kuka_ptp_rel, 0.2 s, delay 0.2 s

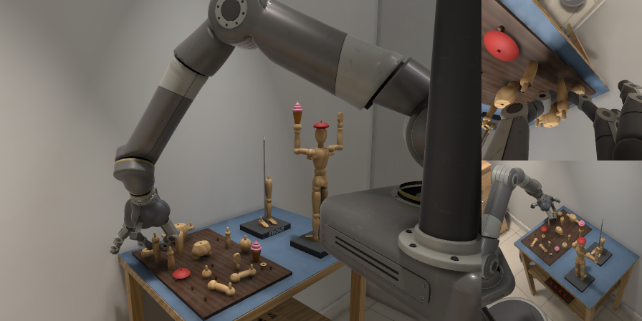R joints -44 53 1 89 -55 41 9, 599 386 64, 40 -16 -90, 48 88 6, 15, tips 0 -20 175, 30 107 170, 0 19 177, -30 107 170. Torso joints 791. Camera -278 472 454, 91 -36 -19, -37 -93 -3

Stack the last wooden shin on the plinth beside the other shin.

PTP_REL {A1 0.76, A2 -3.24, A3 0.79, A4 0.86, A5 0.73, A6 2.30, A7 -2.96}
GRIP(0.8)
SET_index({index_x 0.0, index_y -1.8, index_z 1.2})
SET_ring({ring_x 0.0, ring_y -1.8, ring_z 0.1})
